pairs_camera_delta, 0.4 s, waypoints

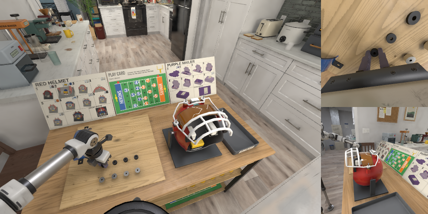R -290 290 685, -1 73 68, 95 22 -22, 22. Base. Head -25 43. Camera 701, 0 -73 -68

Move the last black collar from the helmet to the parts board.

grip=+14 | base forward=+0 left=+0 turn_left=+0.0 | head pan=-0.2 tilt=+0.0
